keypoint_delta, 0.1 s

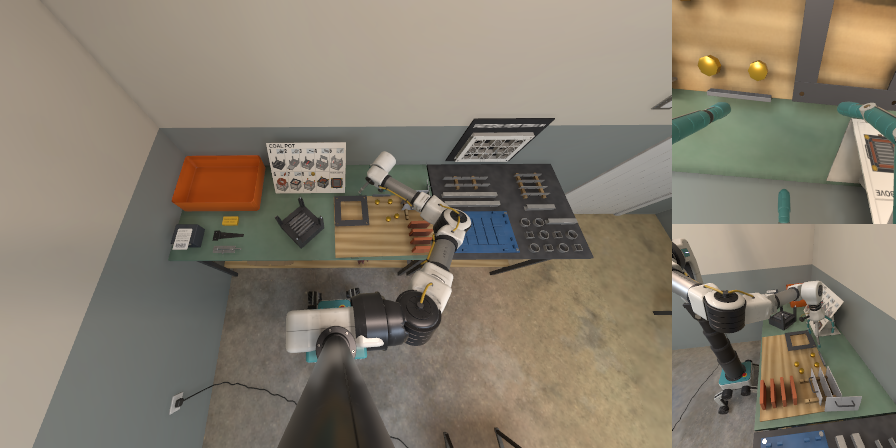R 190 1058 677, -4 97 25, -92 -13 36, 137, tips 0 -75 199, 65 38 199, -64 37 199. Base. Camera 1974, 0 92 39, 100 0 0

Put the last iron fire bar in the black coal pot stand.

R557527522503500485508499516i501500500m500501500 B500500500
